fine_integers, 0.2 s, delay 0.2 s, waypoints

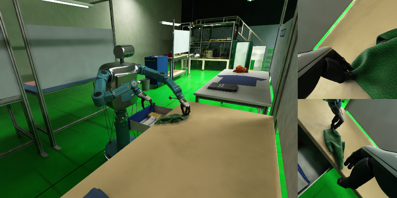R 498 -152 919, 1 1 -100, 97 26 1, 39, tips 15 20 125, 21 74 125, 4 74 125. L 723 90 828, 3 0 -100, -98 22 -3, 1, tips 14 -37 125, 21 -53 126, 3 -53 126. Base. Camera 1252 -1097 1435, -58 74 -34, 80 60 -3
49805,-15180,91909,19068,24903,160,3925,1502,1965,12451,2115,7385,12511,392,7395,12541,72288,9019,82765,-19512,24368,-289,123,1393,-3663,12528,2105,-5296,12623,259,-5275,12617,0,0,0

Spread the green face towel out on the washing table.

49535,-15502,92538,18390,25187,848,4318,1514,1725,12447,2112,7587,12507,396,7598,12537,71361,8513,88187,-19019,23942,-1513,0,2033,-7764,10347,1841,-2483,11121,538,-3693,11722,1,-43,-2
